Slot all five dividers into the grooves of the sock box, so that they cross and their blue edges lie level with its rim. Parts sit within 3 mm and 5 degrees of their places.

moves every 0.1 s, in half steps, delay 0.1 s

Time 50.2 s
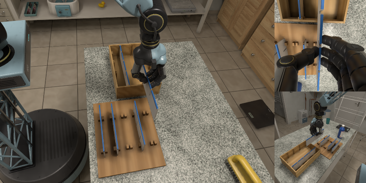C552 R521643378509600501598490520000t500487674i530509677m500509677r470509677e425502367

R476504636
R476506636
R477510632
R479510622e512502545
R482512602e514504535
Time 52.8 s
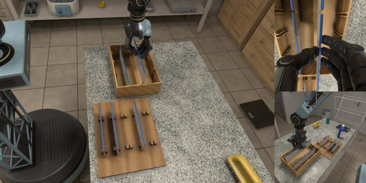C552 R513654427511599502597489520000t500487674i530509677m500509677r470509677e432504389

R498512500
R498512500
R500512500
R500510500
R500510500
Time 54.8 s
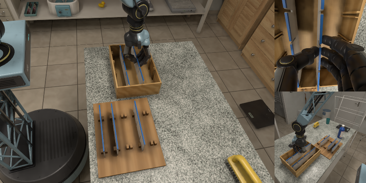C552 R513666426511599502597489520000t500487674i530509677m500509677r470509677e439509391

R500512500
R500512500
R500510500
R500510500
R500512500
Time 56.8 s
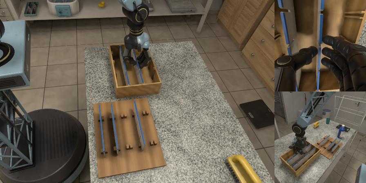C552 R513670427511599502597489520009t500482675i530514677m500515677r470515677e442510392

R500482500t500499501
R500464500
R500448498502498498500m500501500
R499434492511498498500
R500428480521500498500e444468448
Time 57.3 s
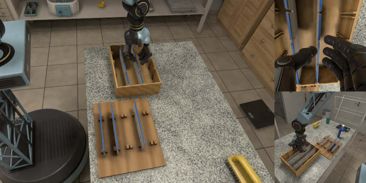C552 R513662426512599503597488520012t500481676i530517678m500517678r470517678e438507391

R501434470529500497500e446472440
R500452465529498497500e458480436
R500470464527498495500e471490432
R501478460525498494500e478496431
R501480460525500494500e478500429
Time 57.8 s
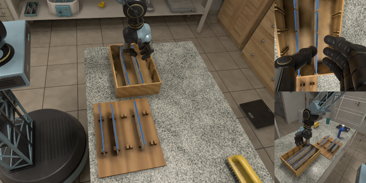C552 R513649418516595526596479518013t500481676i530517678m500517678r470517678e425501374

R500484455528500493500e480504427
R500494451528500493500e485508424
R501498447526500490500e488512421
R499500445526500490500e488516417
R499500437527500486500e483520414
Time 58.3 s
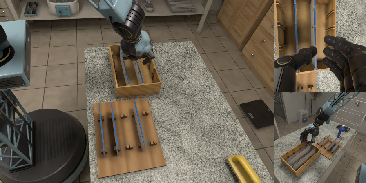C552 R513646408522587544595470513013t500481676i530517678m500517678r470517678e421502360

R499500427527500484500e481522413
R498502416521502483500e478522417
R500500407513502484500e473520424
R501500403505504485500e469516436
R501500401498506487500e466508453
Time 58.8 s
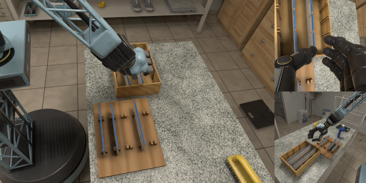C552 R513646389533575557590456506013t500481676i530517678m500517678r470517678e416506340

R501502403491506492500e473498483
R501502403480506497500
R502506407471504505500e493478537
R501514413463504512500e508480544
R505522416458504519500e522486547
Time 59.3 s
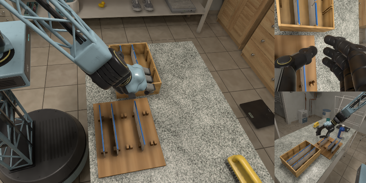C552 R513647364537581545589455509013t500481676i530517678m500517678r470517678e410505337

R506528422457504523500e534494549
R504530430459502525500e546500551
R504532440461502528500e556506550
R505532450463502528500e563510548
R506528468468502523500e557512545
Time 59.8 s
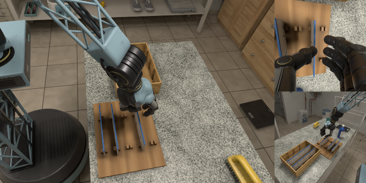C552 R514654345520597515596477518013t500481676i530517678m500517678r470517678e419505346

R505520485477502516500
R501510496486502510500
hold
R500500502
R500500500
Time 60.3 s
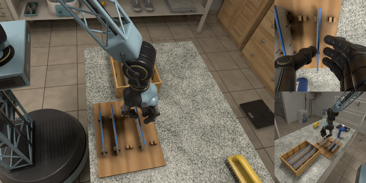C552 R514658342510599502598489519013t500481676i530517678m500517678r470517678e427507353

hold
R500504500
R498510498
R498518498500500502500
R500524500
R502528502
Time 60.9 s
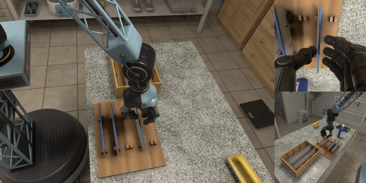C552 R514660341510600502598490519013t500481676i530517678m500517678r470517678e429508353

R500528502
R498526500
R498524500
R500520500
R500516500
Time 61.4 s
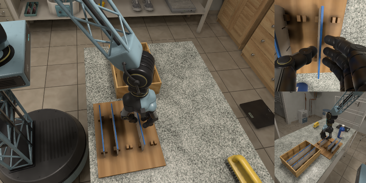C552 R514667341509600502598491519013t500481676i530517678m500517678r470517678e433511352

R500510498
hold
hold
Rt500501500i500499500m500499500r500499500
Rt500504500i500495500m500496500r500496500
Rm500495500
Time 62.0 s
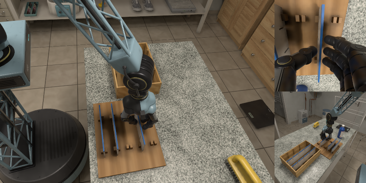C552 R514669341509600502598490519013t500481676i530517678m500517678r470517678e434512351

Rt500504500i500495500r500495500
Rt500504500i500495500m500495500r500495500
Rt500504500i500495500m500495500r500495500
Rt500504500i500495500m500495500r500495500
Rt500503499i500498499m500499499r500499499
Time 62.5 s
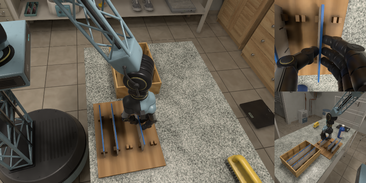C552 R514669341509600502598490519002t500486676i530510679m500511678r470511678e434512351

Rt500512494i500494497m500495497r500495497
Rt500520489i500490494m500491495r500491495
Rt500523488i500488494m500489495r500488495
hold
Rt500521489
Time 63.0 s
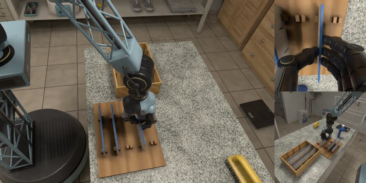C552 R514669341509600502598490519000t500488675i530509678m500509677r470510677e434512351

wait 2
R500488502
R500474502
R500450500
R500432500
R500420500
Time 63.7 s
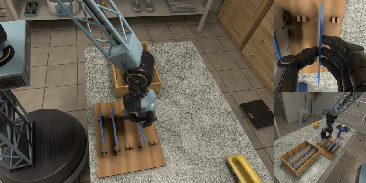C552 R514664341509600502598490519000t500488675i530509678m500509677r470509678e431510352

R500418502
R500434500
R500454500
R500478500
hold
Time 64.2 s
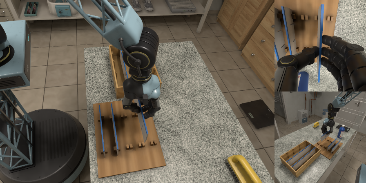C552 R514647342510600502598490519000t500488675i530509678m500509677r470509678e422503357

hold
hold
R499498504500502500500
R500494512500508500500
R499492530500518500500
R499492553500532502500
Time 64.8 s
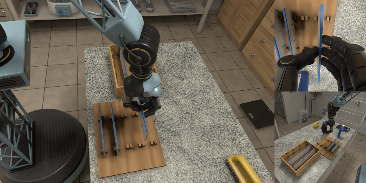C552 R514646342510600502598490517000t500488675i530509678m500509677r470509678e421502358

R496492579499548504500
R497492599499560504500
R495494607500566502500
R496496605500566502500e503492562
R496498603500564502500e504496558
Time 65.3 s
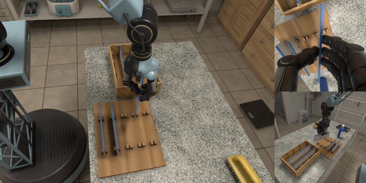C552 R513644362508600498597492476000t500488675i530509678m500509677r470509678e421499372

R496500601498564502500e506498558
R498502603498564500500
R498504603498564500500
R496508603498564500500
R496510605498566500500
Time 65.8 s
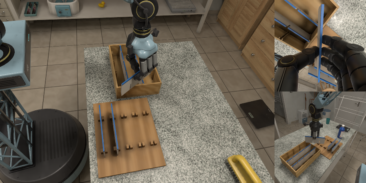C552 R513644387505600494569492428000t500488675i530509678m500509677r470509678e423499387

R496512603496564497500
R497512585496554497500
R497512562498540498500
R500508536500524498500r500488495
R499506518500512500500
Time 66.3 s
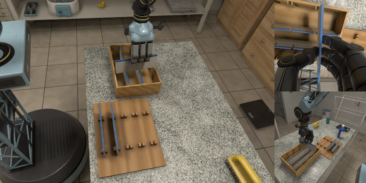C552 R512647410502599490527490404000t500488675i530509678m500509677r470509678e426501401

R499502506
R500502502500502500500
hold
hold
hold
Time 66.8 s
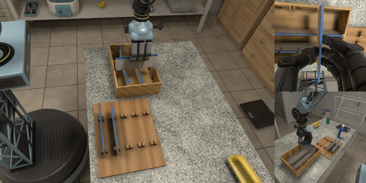C552 R512648412502599490521489403000t500488675i530509678m500509677r470509678e426502403

R500502498498502500500
R502506498
R502510500498502498500
R500512500
R498512500
